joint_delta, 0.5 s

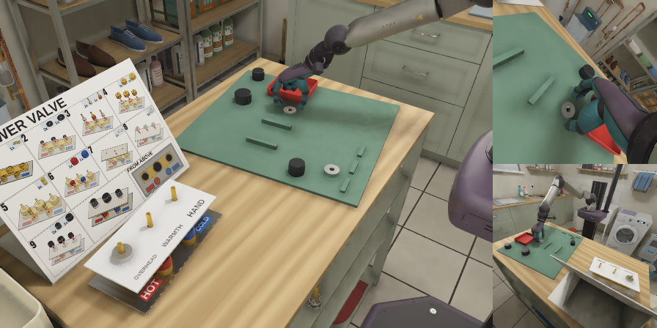R joints 54 70 58 86 109 -25 -170, 651 -119 903, 0 0 -100, 97 26 0, 50, tips 15 14 124, 24 79 125, 7 79 125, -10 40 66, -21 39 59. Torso joints 742. Base. Camera 117 830 1577, 45 -62 -64, -81 -59 0

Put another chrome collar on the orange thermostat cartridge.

R503523502499461504519501t500500500i500500500m500501500r500500499l500500500 B500500500
